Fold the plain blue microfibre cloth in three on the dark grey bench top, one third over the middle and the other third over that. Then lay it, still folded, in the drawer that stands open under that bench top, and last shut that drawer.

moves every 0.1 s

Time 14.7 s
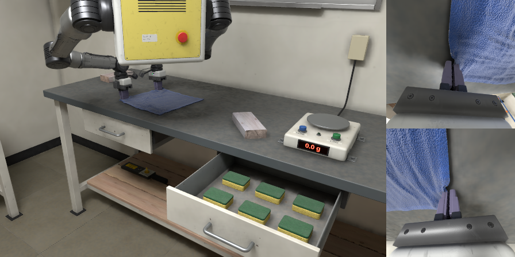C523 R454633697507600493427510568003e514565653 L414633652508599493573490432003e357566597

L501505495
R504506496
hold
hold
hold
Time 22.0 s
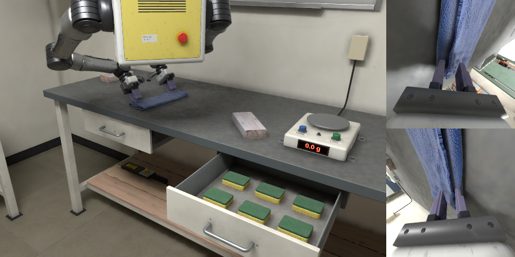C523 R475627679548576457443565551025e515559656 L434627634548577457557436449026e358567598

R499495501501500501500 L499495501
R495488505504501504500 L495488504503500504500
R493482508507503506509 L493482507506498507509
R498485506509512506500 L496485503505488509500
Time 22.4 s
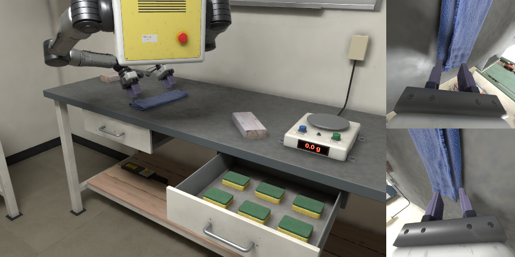C523 R473621681541582461442557558035e518556658 L432622636543582463563443447035e356563599

R506492500510522504508 L501492495502478510508e486489493
R511497495509528501500 L505497489500473509500
R510499495507529500505 L505498491499471508505
R508499496507529499500 L504499491498470507500
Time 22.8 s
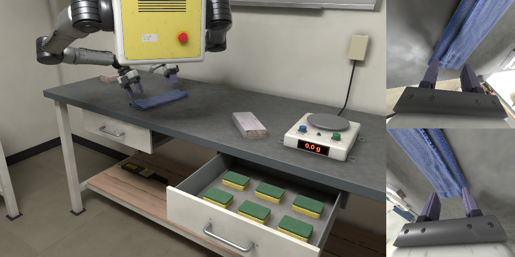C523 R477620680525588459467547581048e532556658 L434620633543588479584453474048e350560595

R509500496507529499500e529500497 L504500491498471507500
R510501496508529500500 L504501490499471509500
R509501498509529501500 L504502491499471509500
R509502498509529501500 L503502492499471509500
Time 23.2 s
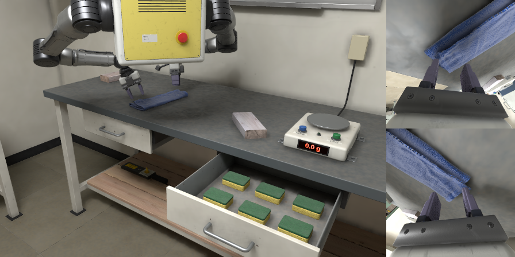C523 R481620679505593465511535593048e545557655 L436621628536593498592465520048e348562591

R508504498509528500500 L502503492499471509500
R508504499509528500500 L502504492500471509500
R508505499509529501500 L501505493500471509500
R508505500509529501500 L501506493499471509500e511513501
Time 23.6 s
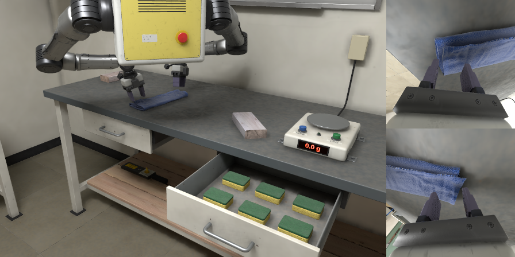C523 R485622678492597479551522583048e557558651 L436622625521597510578477558048e351568589

R507506500508526500500 L501506493499473509500e512512503
R504503500505516500500 L500503496500483506500
hold
R499500501
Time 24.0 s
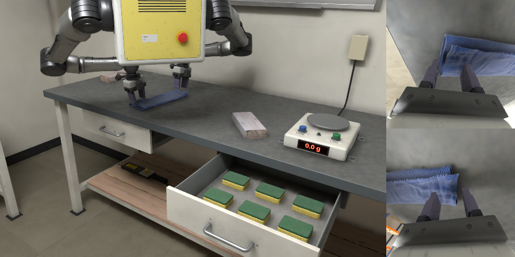C523 R486623678488598487566517573048e563559648 L436624623511598513566482573048e354571590

R499500501500500500500
hold
R501501499 L500501499
R501507498500501500500 L497507497500501500500
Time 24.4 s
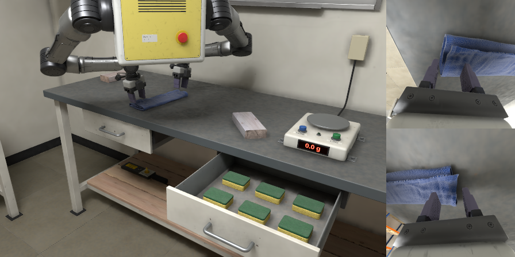C523 R486624678488598487566517573048e563559648 L436624623512598513566482573048e354571590

R502513496500502500500 L495513494500502500500
R502517495 L495517494
R502518497 L497518497500501500500
R501516500e497504499 L499516499
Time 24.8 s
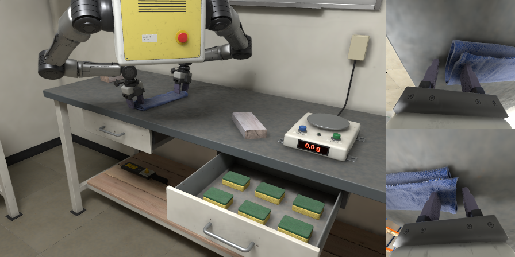C523 R487631676488598487568517572048e562562646 L434632621512598513568483571048e353574587

R500513500500500500484e497502500 L500512501500500500484
L500507501
R499504499500500500468 L501504501500500500468
R498503498 L502504502
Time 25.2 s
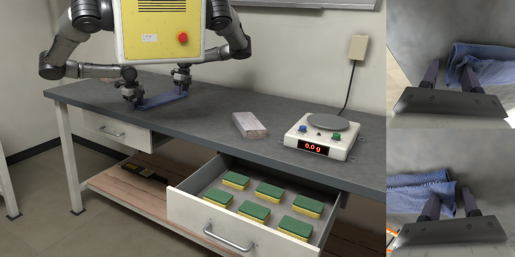C523 R487633677488599488568517572042e562562647 L435633621511599512568483571048e354574586

R497503497500500500460 L503503503500500500460
R498502497500500500462 L504503504501500499460
R499502498 L505503505501500499460
R500503497 L505502505501500499460
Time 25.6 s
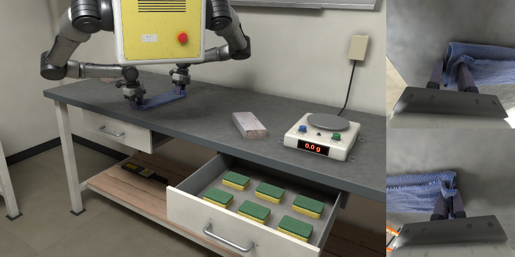C523 R485633675487598487567518572010e561563647 L436633623512598513568482571028e355575587

R500503497 L503502502500500500490
R500504497 L501503500499500501490
R500504497 L499503499499500501493
R500504497
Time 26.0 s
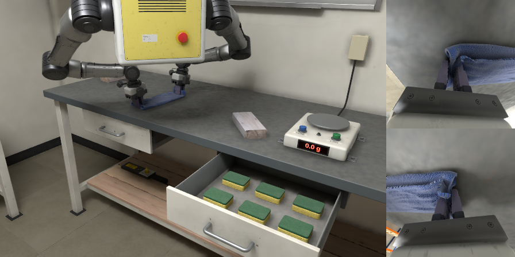C523 R485632675488598488568517572009e561563647 L437633624512598513568482571019e356575588

L499503498499499501493
L500502499499500500478
hold
L497504496499500501500
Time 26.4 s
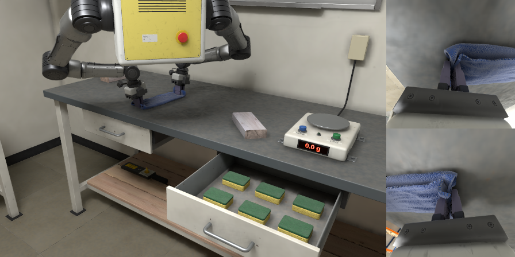C523 R485632675488598488567517572009e561563647 L438633625513598513568482571007e356575588

hold
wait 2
R499495496 L499494498
R498485495 L500484499e498492506
R498476496498501501500 L501475501501500499500e496489507
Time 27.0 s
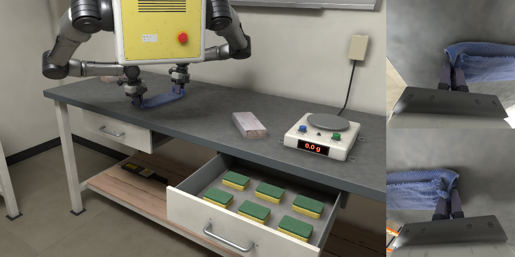C523 R484629673488598488568517572008e562562647 L437629624512599512568483571007e356574590

R498468499497500502500 L503468504503500497500e494488506
R500462503 L504463506e496486509
R503459507498500499500 L505459508499499498500e500483514
R506457514497499497500 L508457513497499497500e503482518
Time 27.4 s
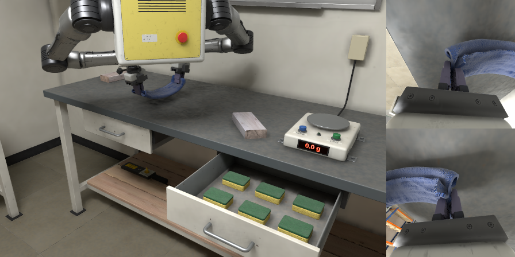C523 R484613674487598485568520571008e564555649 L439613627515598514567480572007e355567594

R508456520496498495500 L511456518496499497500e507481522
R511459527496498494500 L514459524494499496500
R514464532495498493500 L518464529493498494500
R517472537494498491500 L521472535491498493500
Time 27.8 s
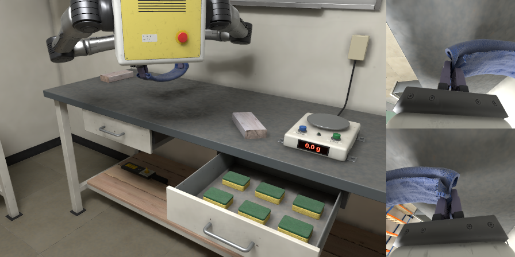C523 R489595685496598478567519572008e561546654 L445595637521598506564482574007e360560604

R518481542494497489500 L524481539490498492500
R519490543494496489500 L524490539491497492500
R518496541495497489500 L523496537492497492500
R515500532496498491500 L518500530494498493500
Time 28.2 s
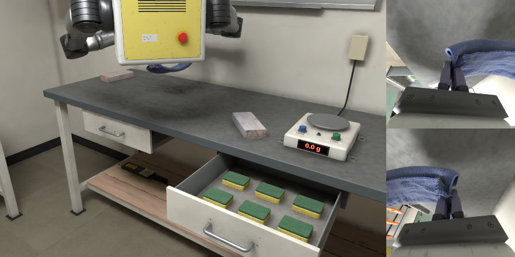C523 R497589704513594469567515573008e549540660 L455590653532594492560486579007e372558614

R510501523497498493500 L513501521495498496500
R505502512 L506501510498499498500
L501501503
L499502500500499500500
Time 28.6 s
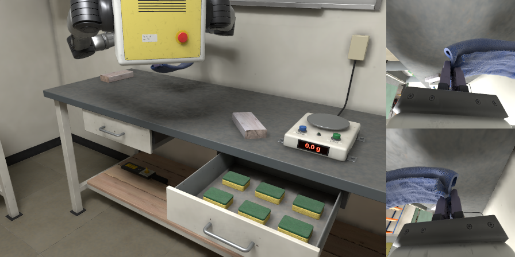C523 R500590710519592467566513574008e542538662 L459590659536592489559487580007e377558616

hold
L500500500
hold
B499501497
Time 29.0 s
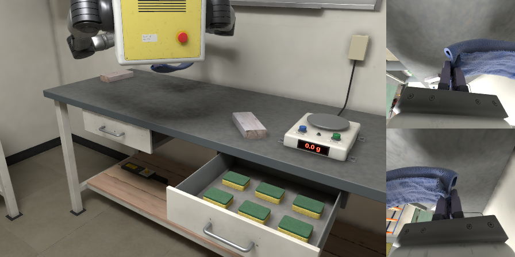C523 R500590710519592467566513574008e542539662 L459590659536593489558487580007e377558616

B497503491
B495506483
B493509476
R500500500 B491511469
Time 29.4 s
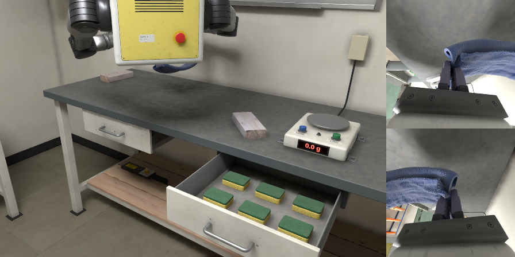C523 R506590706517592466570513571008e546539656 L463590657536593487562487577007e379558618

B488513463
B485516457
B482518451
B479519446
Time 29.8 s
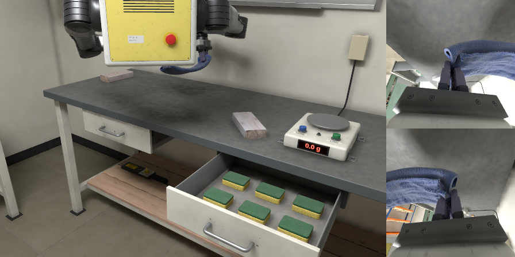C523 R521590692513593464578513561008e555538637 L472590650534593483571487569007e384558621

B476521440
B472522435
B468522431
B465523427
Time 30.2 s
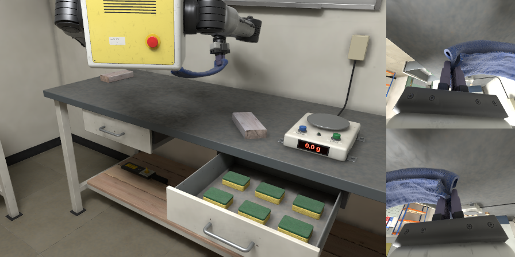C523 R543590665505593463588513545008e564538605 L486590633530592476583487554007e394558623

B461522425
B457520422
B455519419
B453517418
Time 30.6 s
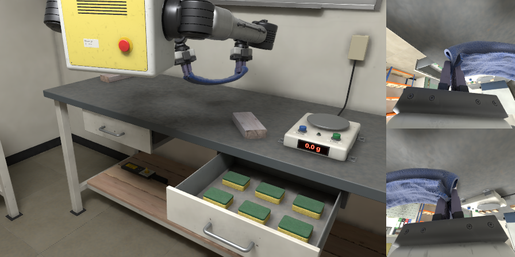C523 R561590629498593462596513525008e569538560 L498590610524592471593487535007e408558618

B451513418
B451510418
B450508417
B450504418
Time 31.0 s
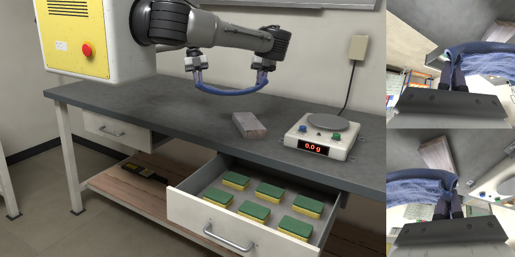C523 R575590578488593464599513500007e566538508 L510590575516592465599487511007e425558605

B452500421
B454498423
B457496426
B460493429
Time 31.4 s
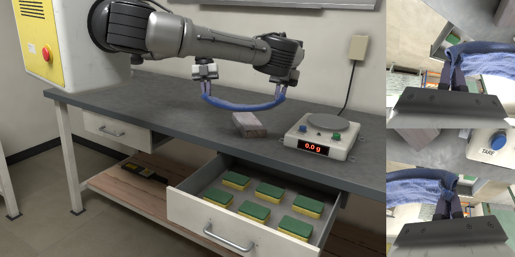C523 R580590517479593469596513474007e556538458 L517590532506592462598487484007e442558586

B463491433
L501500500500501500500 B467491438
B471490443
B475490448
